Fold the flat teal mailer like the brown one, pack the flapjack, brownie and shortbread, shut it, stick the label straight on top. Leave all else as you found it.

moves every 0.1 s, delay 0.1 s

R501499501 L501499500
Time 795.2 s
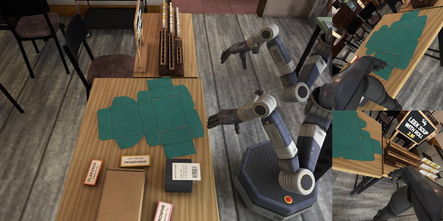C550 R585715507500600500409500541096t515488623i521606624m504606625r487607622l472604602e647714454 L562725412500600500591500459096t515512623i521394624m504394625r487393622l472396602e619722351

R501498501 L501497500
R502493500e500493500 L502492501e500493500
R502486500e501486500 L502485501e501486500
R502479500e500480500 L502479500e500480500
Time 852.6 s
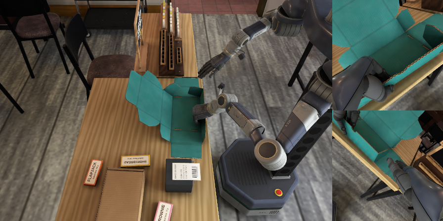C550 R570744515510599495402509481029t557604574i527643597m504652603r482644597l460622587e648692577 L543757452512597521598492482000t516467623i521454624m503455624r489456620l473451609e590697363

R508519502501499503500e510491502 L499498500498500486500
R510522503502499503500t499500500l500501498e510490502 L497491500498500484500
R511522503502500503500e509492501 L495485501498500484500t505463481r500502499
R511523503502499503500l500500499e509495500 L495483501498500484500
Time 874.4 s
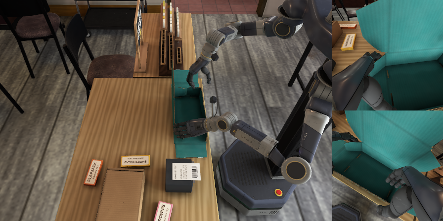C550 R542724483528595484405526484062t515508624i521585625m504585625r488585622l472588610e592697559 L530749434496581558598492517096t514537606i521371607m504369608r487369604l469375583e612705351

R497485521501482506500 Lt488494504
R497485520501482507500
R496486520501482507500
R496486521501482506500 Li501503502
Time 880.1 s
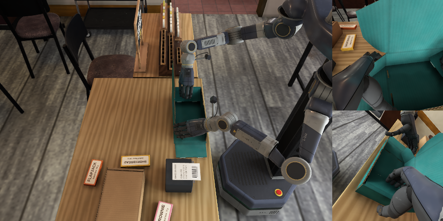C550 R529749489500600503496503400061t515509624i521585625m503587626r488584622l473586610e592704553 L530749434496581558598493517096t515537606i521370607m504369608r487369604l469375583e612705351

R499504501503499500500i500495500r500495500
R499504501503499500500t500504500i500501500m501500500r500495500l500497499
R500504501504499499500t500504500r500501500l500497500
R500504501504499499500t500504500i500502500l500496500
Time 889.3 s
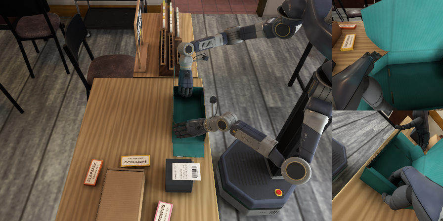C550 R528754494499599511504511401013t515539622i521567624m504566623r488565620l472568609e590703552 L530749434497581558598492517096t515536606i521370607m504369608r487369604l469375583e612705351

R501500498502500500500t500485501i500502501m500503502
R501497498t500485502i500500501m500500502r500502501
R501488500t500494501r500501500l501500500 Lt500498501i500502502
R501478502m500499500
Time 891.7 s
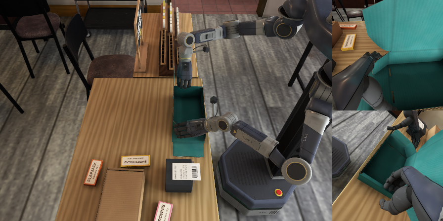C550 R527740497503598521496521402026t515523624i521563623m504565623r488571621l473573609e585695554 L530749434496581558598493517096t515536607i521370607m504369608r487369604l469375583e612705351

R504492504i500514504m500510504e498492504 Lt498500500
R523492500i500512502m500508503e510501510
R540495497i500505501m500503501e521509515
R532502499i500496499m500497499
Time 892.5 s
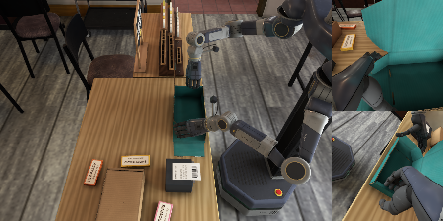C550 R539740497504597523496523403032t515523624i521571626m504569623r488571621l473573609e592698559 L530749434496581558598492517096t515536606i521371607m504369608r487369604l469375583e612705351

R500516506m500503503 Lt499499500i500501501
R500514507m500506505
R500510507m499509507
R500497506m499511508
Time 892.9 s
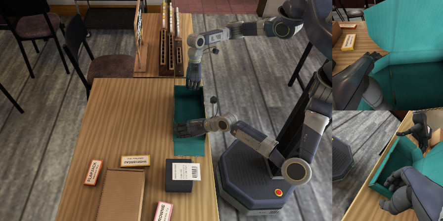C550 R539742496502597522497522403029t515523624i521571626m504563619r488571621l473573609e593699559 L530749434496581558598493517096t515537605i521371607m504369608r487369604l469375583e612705351

R500485504m499513509 Lt498499501
R500487501m499511506 Li499500501
Rm500501500
Rm501496498 Li499500500
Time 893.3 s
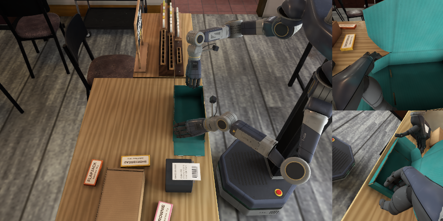C550 R538738498504597524496524403035t515523624i521571626m503576628r488571621l473573609e591697559 L530749434496581558598492517096t515537606i521370608m504369608r487369604l469375583e612705351

Lt499499501i500501500
R501498500t500504500i500494499m500492498r500496500l500497500
R501491499500502500500m500493499r500495500l500496500
R502485497500505499500i500494500m500494500r500495500l500495500e496492502 Li501500500
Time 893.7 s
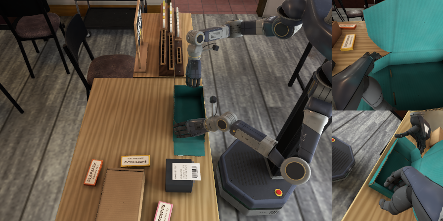C550 R538737498504597524496524403028t515525624i521567625m504568625r488569622l473571610e591696559 L530749434496581558598492517096t515536606i520370607m504369608r487369604l469375583e612705351

R503489494499511499500t500503500i500496500m500496500r500495500l500495500e498495501
R503496492499515499500t500503500l500496500
R504500491499517498500t500504500
R504501491499518498500i500498500m500499500
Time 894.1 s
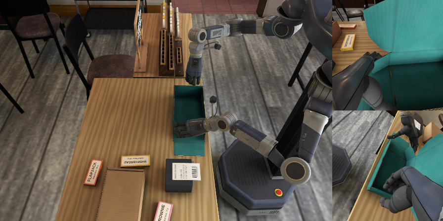C550 R540733495510597522479523405019t515529624i521563625m504563625r488563622l473566610e591696559 L530749434496581558598492517096t515536606i521370607m504369608r487369604l469375583e612705351

R504501491500519498500t501511497i500494498m500496499
R504501491500518498500t500503500i500499500m500499500
R504501491499518498500t500498501i500502501m500501500 Lt499499501
R504501492499519498500e503504500
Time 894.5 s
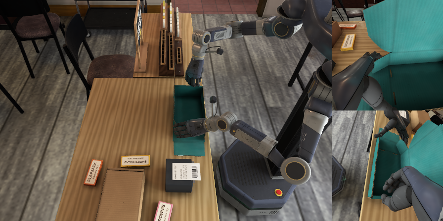C550 R541734491518597518457524413008t516536623i521559624m504560625r488563621l473565610e592698559 L530749434496581558598492517096t515536606i521370607m504369608r487369604l469375583e612705351

R504500492499519498500 Li500500499
R504500491499519499500
R504501491499519499500
R505501491499518498500 Li500501500
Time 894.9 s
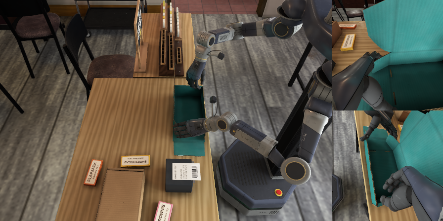C550 R543734487525596510434524428016t515531625i521562626m504562625r488563621l473565610e594701558 L530749434496581558598492517096t515536606i521370606m504369608r487369604l469375583e612705351

R505501491500518498500 Li500501501
R504501491500519498500
R504501492499519498500e498503495
R505500492499518498500
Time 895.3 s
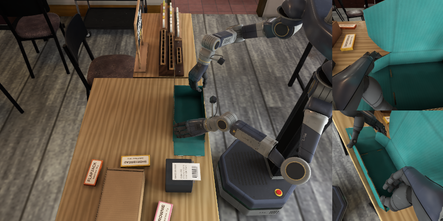C550 R545735482530596500416526453016t515531625i521562626m504562625r488563621l473565610e594704556 L530749434496581558598492517096t515536606i521370606m504369608r487369604l469375583e612705351

R505500492499517498500 Li500501501
R505501492499517498500
R504501492500516498500
R504502493500513499500 Lt498499500
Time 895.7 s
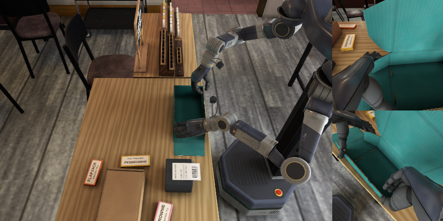C550 R547735478531595490407528476016t515531625i521562626m504562625r488563621l473565610e593706552 L530749434496581558598492517096t515536606i521370607m504369608r487369604l469375583e612705351

R502513497 Li500501501
R501525500500502500500e510509499
R501531501e512510500
R501530501
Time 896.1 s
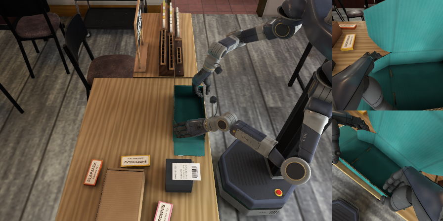C550 R547742477531594488406529485016t515531625i521562626m504562625r488563621l473565610e597710551 L530749434496581558598493517096t515537605i521370607m504369608r487369604l469375583e612705351

R501527500
R501523500
R501519500 Lt499498502
R501515500
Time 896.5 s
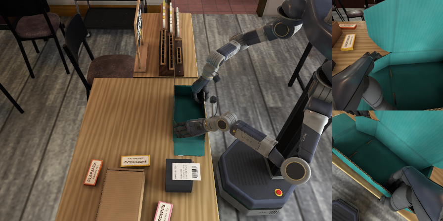C550 R547754477531594488406529484016t515531625i521562626m504562625r488563621l473565610e601715550 L530749434496581558598492517096t515537605i521370607m504369608r487369604l469375583e612705351

R501509500
hold
hold
Rt500505500i500495500m500497501r500496500l500495500 Lt499499501
Ri500494500m500496501l500494500
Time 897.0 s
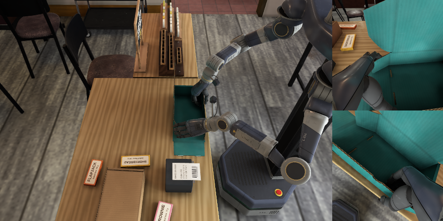C550 R547757477531594488406529485015t515531625i521562626m504562625r488562621l472565610e602715550 L530749434496581558598492517096t515536606i521370607m504369608r487369604l469375583e612705351

Rt500506500i500494500m500496501r500495500l500494500
Rt500505500i500493500m500495500r500495500l500494500
Rt499500500i500499500m500494500r500495500l500494500
Ri500499499m500494500r500495500
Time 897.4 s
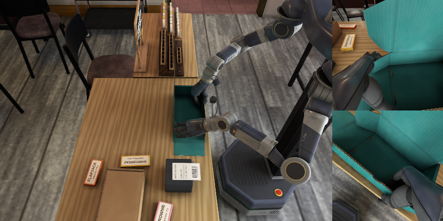C550 R547757477531594488405529485004t515537625i521557627m504556626r488556622l472557610e603715550 L530749434496581558598492517096t515536606i521370607m504369608r487369604l469375583e612705351

Rt501509497i499490497m500498499r500493500l500494499
Rt503526489i499482493m500496496
Rt505538480i498475489m501491494
Rt506539477i497474487m501490494r501494497
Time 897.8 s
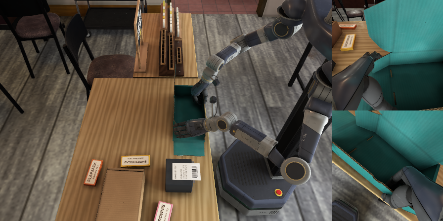C550 R547757477530594488405528485000t516540624i522555626m504553624r488550622l472550609e603715550 L530749434496581558598492517096t515536606i521370607m504369608r487369604l469375583e612705351

Ri497474487r501493497
Rt505538478 Lt498499500
R501500500r501494497
Rr501493497
R501501500
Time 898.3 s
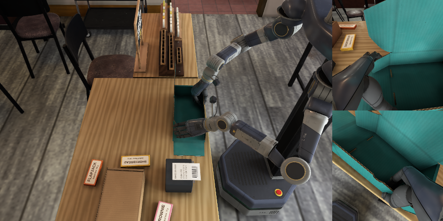C550 R547757477530595487405528484000t516541624i521554626m504553624r487549622l472550609e603716550 L530749434496581558598492517096t515536606i521370607m504369608r487369604l469375583e612705351

R501504500
R501507500m500492496r502495498
R501508500
hold
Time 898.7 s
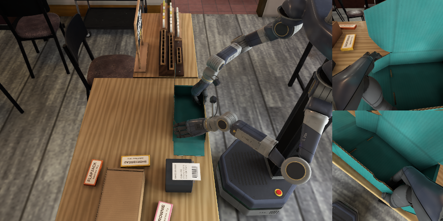C550 R547758477529595487405527484000t516540624i521554626m504552624r487548622l472550609e603716550 L530749434496581558598493517096t515536606i521370607m504369608r487369604l469375583e612705351

Lt499500500
hold
Lt500497504m500505504r500504504l501503504
L499501498499502502500t500489509m500513510r500512510l503510511
L498500495499505502500t500489509m500512510r500512510
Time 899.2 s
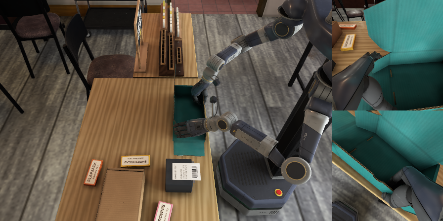C550 R547758477529595487405527484000t516540624i521554626m503552624r488548622l472550609e603716550 L530749434496582558599493516096t516534609i521371607m504374613r487374609l470379588e612704351

L497501493499506503500t498493505i500503502m500498498r500502502l501502502
L496502492499505503500t496499499m501494494
L496501491498505503500
L496501491498506503500t497496502i500504503m500502501r500502501l500501502
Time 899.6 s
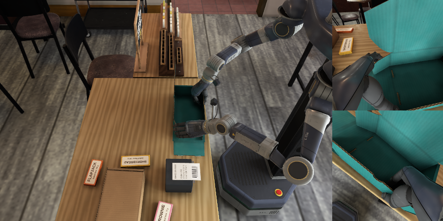C550 R547758477529595487405527484000t516540624i521554626m503552624r488548622l472550609e603716550 L529749431499583556600496508096t517533609i521373609m504373611r487376611l471381590e611700348

L496501492499506503500
L496501492499505503500e496484493
L496501492499505503500
L497502493498506503500t497497502
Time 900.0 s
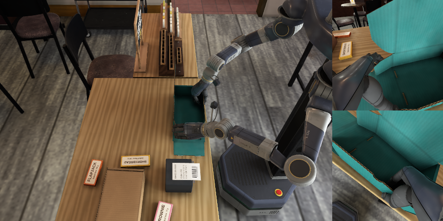C550 R547758477529595487405527484000t516540624i521554626m503552624r488548622l472550609e603716550 L528749428501583555600500500096t518531611i521376612m504376613r487379613l472384594e608693345

L498501495t497497502l500499499
L499500498499501501500
L499499500499500501500i500501501
L500499501499500501500r500501500
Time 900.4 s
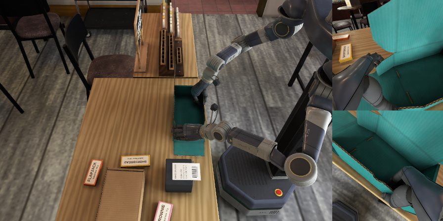C550 R547758476529595487405527484000t516540624i521554626m503551624r488548622l472550609e603716550 L527749426501585553600501496096t516529613i521377612m504376613r487379613l472384594e608690344

L500499501499500501500t499498502m500501501
L500499501498500500500r500501501
L500499501t500498502i500501501m500501501l500499500
L500499501499500500500t500497501i500502501m500502501r500501501l500501500
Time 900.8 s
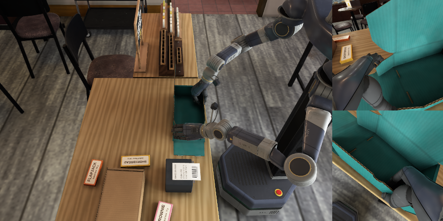C550 R547758476529595487405527484000t516540624i521554626m503551624r488548622l472550609e603716550 L527749427501586551600501496096t515528614i521378613m504377614r487380614l472384593e607691345

L500499500499500500500t501496502i500502502m500502502r500502502l500502501
L500500501499500500500t500496502i500503502m500503502r500503502l500502502
L500500503t500496502i500503502m500503502r500503502
L500501506t500494503i500503502l500502502
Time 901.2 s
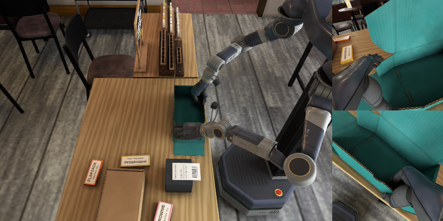C550 R547758476529595487405527484000t516540624i521554626m503551624r488548622l472550609e603716550 L527749427500586550600502496096t515525615i521380615m504380616r487383616l472386595e607691345

L500501508t501494503i500503502m500502501r500502501
L500501508t501494503i500504502m500503501
L501501507t502494503i500505503m500503502r500502501l500502501
L501501507t502493503i500505503m500503502r500502501
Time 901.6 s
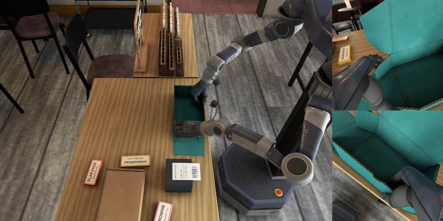C550 R547758476529595487405527484000t516540624i521554626m503551624r488548622l472550609e603716550 L527749430501587550600502496096t514520618i520383617m504384618r488385617l472388597e606693346

L501501508t502493503i501505503m500503502r500502501l500502501
L501501508t502491503i501506503m500503502r500502502l500502502
L501501509t503491503i501507503m500504502r500502502
L501502511t503491503i501508503r500503502l500502502
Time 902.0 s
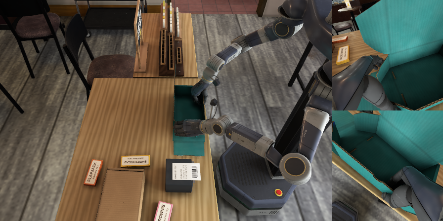C550 R547758476529595487405527484000t516540624i521554626m503551624r488548622l472550609e603716550 L527749432500587550600502497096t513513621i519387619m504388621r488388619l472391599e606695348

L501502516t503491502i502508503m500504501r500503501l500502502
L502501522t502490502i502506503m500503501
L503501526t502491502i502505502m500503501r500502501l500502501e489509513
L503501528500501500500t503492502i502507503m500503501r500502501l500502501
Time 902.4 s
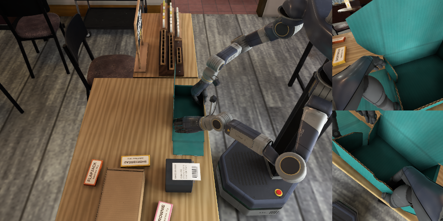C550 R547758477529595487405527485000t516540624i521554626m503551624r488548622l472550609e603716550 L527750439500587550600501497095t511503623i519394622m504392622r488391620l472394601e603698352

L502500528t504493502i502505502m500503501r500502501
L502500524t503489503i501509504m500508504r500507501l499502502
L501500514t502489503
Lt502482501i500514503m501516501r500510500l500505503
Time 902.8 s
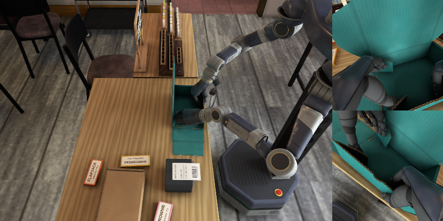C550 R547758477529595487405527484000t516540624i521554626m503551624r488548622l472550609e603716550 L528750448500587550600502496073t514490626i520404626m503400626r488397622l472399604e599702357

Lt502483498i500515500r500512500l500509504
Lt502487497i500512500
L501500499t502485494i500515497m500510499r500507500l500506503
L500499491
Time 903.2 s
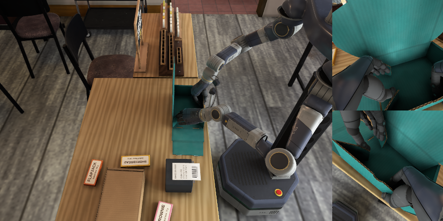C550 R547758477529595487405527484000t516540624i521554626m503551624r488548622l472550609e603716550 L528750448500587550600502496036t516470623i520422626m504415625r488409621l472407608e600702357

L499497481t500499499i500504499m500504500
L499491471498500500500t499512503i500494501m500498501e506480481
L499483465495500500500t499517504i500491501m500496501
L501474466491501500500t499517502i501491500m500495500
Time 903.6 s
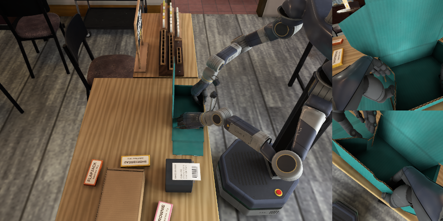C550 R547758477529595487405527484000t516540624i521554626m503551624r488548622l472550609e603716550 L527745436500588547600502496040t516475624i520422626m504417625r488411621l472411609e603694349

L506470470489501500500t500512501
L517477474489502499500t500510500m500500499r500504500l499499499
L527486477490504499500t500511500i500495500m500497500r499500500l500499500e514474482
L521494486494504499500i500495500r500499500l500498499
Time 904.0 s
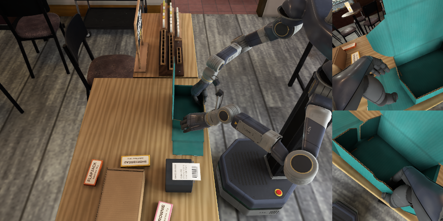C550 R547758477529595487405527484000t516540624i521554626m503551624r488548622l472550609e603716550 L535736423502595532600501493060t515490625i521415625m504414625r488413621l472412610e607682341

Lr500498500
hold
R500500501500500500500 L500500501l500500501
Ll500500501
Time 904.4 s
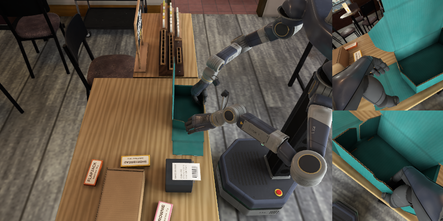C550 R547757477529595487405527484000t516540624i521554626m503552624r488548622l472550609e603716550 L537736422503595530600500491068t515495625i521412625m504412625r488411621l472409609e608680340

hold
L501499500
R501501500 Ll500499500
L501500500
L513497494497501499500
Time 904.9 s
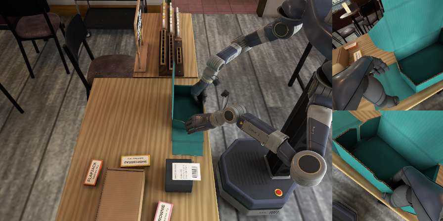C550 R546757477528595487405526484000t516540624i521554626m503552624r488548622l472550609e604716550 L537735422503595530600500491068t515495625i521412625m504412625r488411621l472409609e608680340

L529494486493503497500
L539498483490505497500e519481486
L543506485490507498500e521485488
L543513489491509499500e522493491
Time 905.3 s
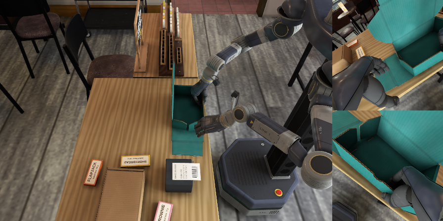C550 R546757476528595487405526484000t516540624i521554626m503552624r488548622l472550609e604716550 L549735416507598520599495486068t515495625i521412625m504412625r488411621l472409609e613675336

L542519492491509499500e519499494
L535518495492508500500e514500496
L526513497494506500500e510501497
L515507499497504499500
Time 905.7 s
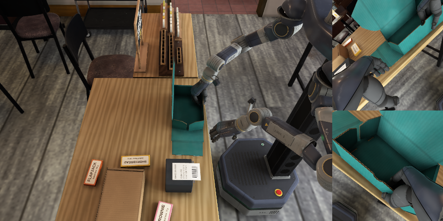C550 R546757476528595487405526485000t516540624i521554626m503552624r488548622l472550609e603716550 L567743412509599505596492474068t515495625i521412625m504412625r488411621l472409609e624674333

L506502500
Rt505538477m501492495r501495497
hold
hold
Lt508495501i500495499m500498500
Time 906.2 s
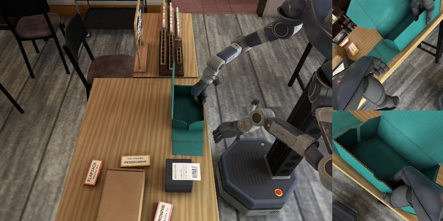C550 R546757476528595487405526484000t516540624i521554626m503551624r487548621l472550609e603716550 L569743412510599505596491472068t515495625i521412625m504412625r488411621l472409609e624674333

Lt536475497i501477495m500486501r499494500l500499500
Lt554450483i503463487m500466498r498477497l498495498
Lt544432464i504460479m500449485r496458487l493482490
Lt507427454i504469478m501458481r496456479l489472480
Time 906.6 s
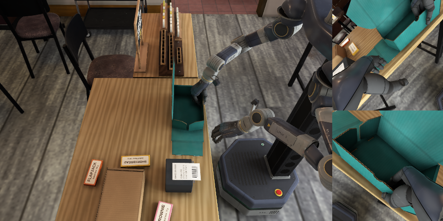C550 R546757476528595487405526484000t516540624i521554626m503551624r487548621l472550609e603716550 L569743412510599505596491472062t564460616i523381617m504385625r486395620l471407608e624674333

Lt485448465r497471481l490473478
Lt482474483i501492492m500490491l494484485
Lt489493497m500493494r499495495
L501500500t495498500m500495495l499496495
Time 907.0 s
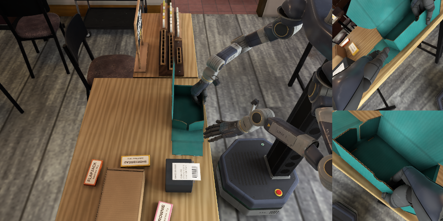C550 R546757476528595487405526484000t516540624i521554626m503551623r487548621l472550609e603716550 L568743412510599505596491472029t558397574i526357597m504349605r482357599l461379588e624674333

R499495501500500495500 L504510498499500502500l499498497
R497486501499500491500 L507523496498501504500m500499499
R496480501498500488500 L509529495498501504500l499498497
R495479501498501487500 L511530495498501504500
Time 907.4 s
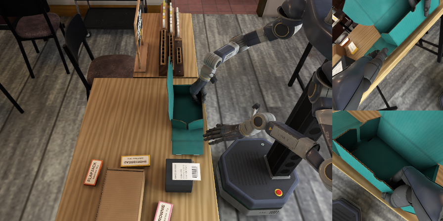C550 R545752477538591485408536484000t516541624i521554626m503551623r487548621l472550609e598713549 L571751410506600502596495471030t556396574i526357597m504346602r482355598l460379588e629681333

R495479500498501488500 L511530494498501505500l500498497
R496479500497500488500 L510530495499502505500
R498485501498500492500 L498521498499501503500
L481508500
